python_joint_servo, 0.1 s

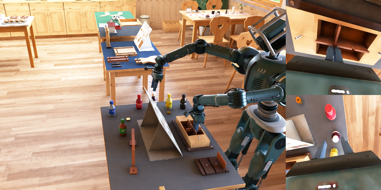R joints 101 43 -122 58 -71 62 9, 618 -401 1015, 21 1 -98, 1 -100 -1, 46. L joints 91 7 -118 85 -87 62 77, 439 -4 907, 0 0 -100, 0 -100 0, 4. Torso joints 483. Base. Camera 1047 1312 1904, -18 -86 -47, -98 19 1
right.servo_j([1.766, 0.759, -2.137, 1.005, -1.231, 1.081, 0.153])
right.gripper.move(0.046)
left.servo_j([1.588, 0.124, -2.063, 1.490, -1.512, 1.087, 1.351])
left.gripper.move(0.004)
torso.move(0.483)
base.move(0.000, 0.000, 0.000)

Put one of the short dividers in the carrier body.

left.gripper.move(0.022)
